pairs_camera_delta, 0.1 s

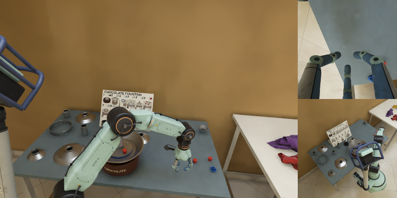R 177 386 1031, -3 89 46, 75 -28 59, 38, tips 0 -27 146, 23 13 146, -23 14 147. Base. Camera 913, 4 -88 -47

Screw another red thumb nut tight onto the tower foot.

position x=+1 y=+1 z=+1 rotation rx=-0.1 ry=-0.1 rz=+0.1 grip=-1 thumb thumb_x=+0 thumb_y=+1 thumb_z=-1 index index_x=+0 index_y=+0 index_z=+0 middle middle_x=+0 middle_y=+0 middle_z=+0 | base forward=+31 left=-24 turn_left=-0.1
